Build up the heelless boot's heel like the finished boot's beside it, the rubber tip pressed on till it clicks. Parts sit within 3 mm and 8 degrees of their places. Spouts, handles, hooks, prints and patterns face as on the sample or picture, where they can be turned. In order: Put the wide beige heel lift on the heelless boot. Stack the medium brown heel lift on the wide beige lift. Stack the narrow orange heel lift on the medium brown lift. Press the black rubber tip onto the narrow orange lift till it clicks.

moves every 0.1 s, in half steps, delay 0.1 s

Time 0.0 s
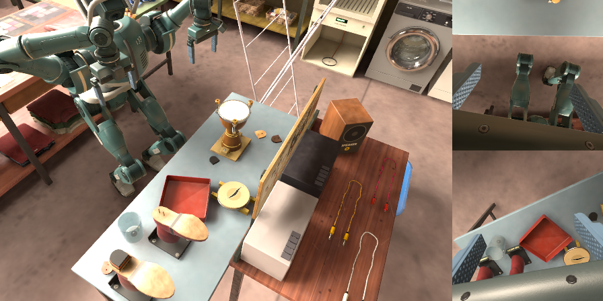C548 R425663452500600500567500574110e353624443 L492667521500600501433500426110e498626593

hold
B502498500
B508493500
B516487501
B523480501
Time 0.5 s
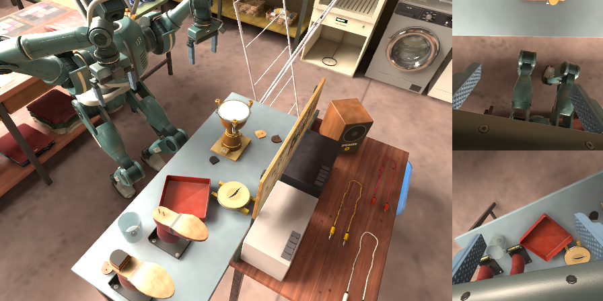C548 R426663450500600500567500574110e353624442 L493667518500600500433500426110e499626592

B530474501
B535469501
B538466501
B540465501
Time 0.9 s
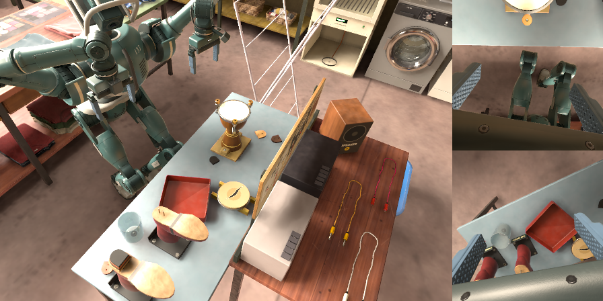C548 R428663432500600500567500574110e355624426 L495667501500600500433500426110e500626577

B541465502
B539466502
B536469501
B531473501
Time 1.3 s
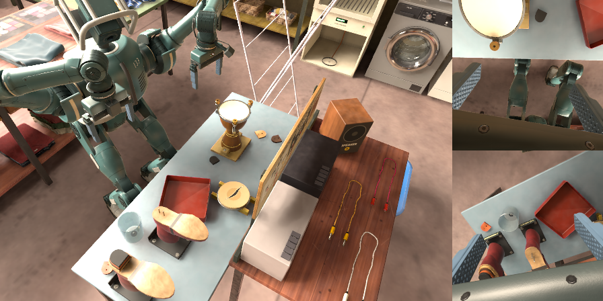C548 R431664410500600500566500575110e358624403 L498667479500600501433501425110e503626555

B525478501
B518484501
B511491500
hold
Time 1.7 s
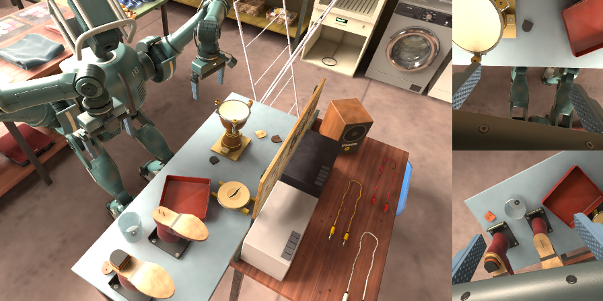C548 R433664397500600500566500575110e360624388 L499667466500600501433501425110e505626540

hold
B500499500
B502498500
B503497500
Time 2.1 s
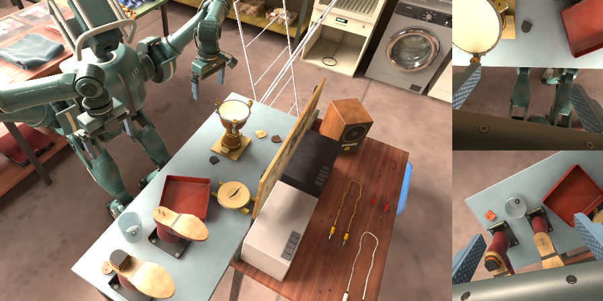C548 R433663397500600500566500575110e360624387 L499667466500600500433500425110e505626539

B504497500
B504496500
B505496500
B506495501
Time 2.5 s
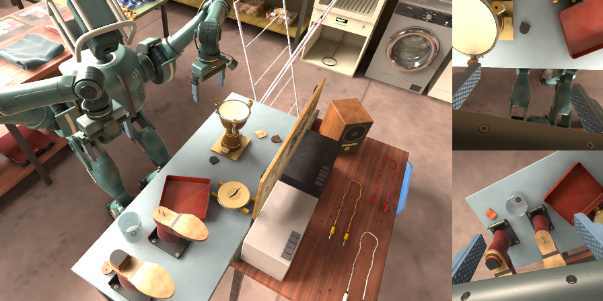C548 R433663395500600500566500575110e361624385 L500667464500600501433500425110e505626537

B506495501
B506495500
B507494500
B507494500
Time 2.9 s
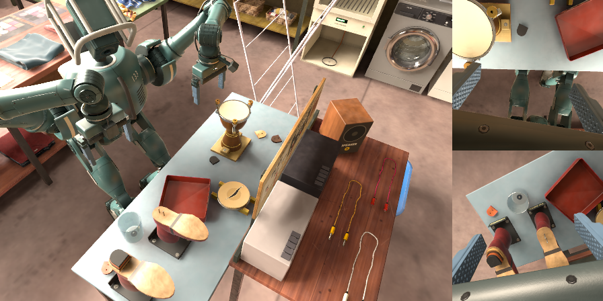C548 R434663391500600500566500575110e361624382 L500667461500600501434500425110e505626534

B507493500
B508493500
B508493501
B508493501
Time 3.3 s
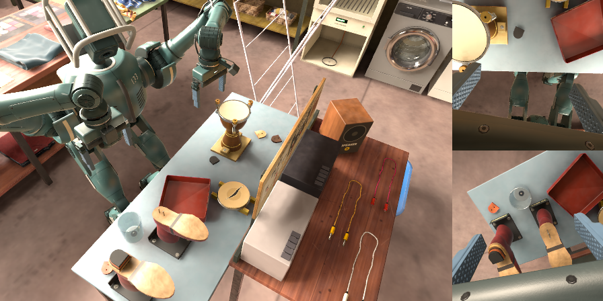C548 R434663387500600500566500575110e362624378 L501667456500600501434500425110e506626530

B508493500
B509493500
B509493500
B508493500
